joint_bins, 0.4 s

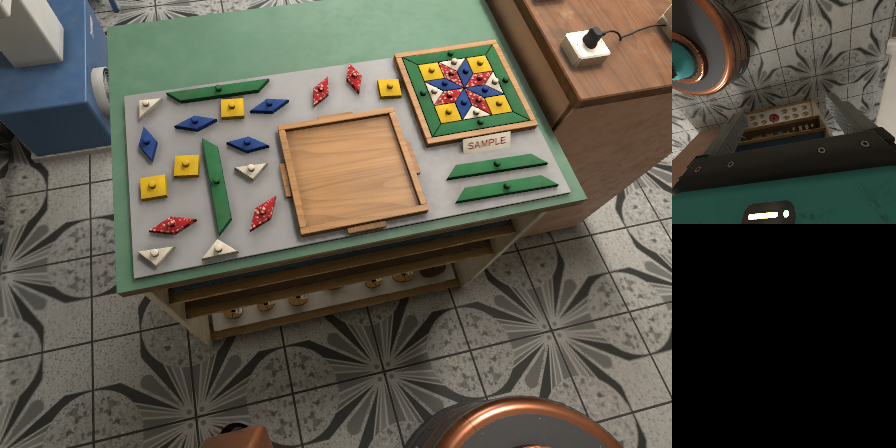R joints -77 -2 94 0 88 77, 194 560 237, 0 0 -100, 0 100 0, 110. Base. Camera 337 469 815, 39 -14 -91, -22 -97 5

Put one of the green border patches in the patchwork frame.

128 128 128 128 128 128 255 165 182 128
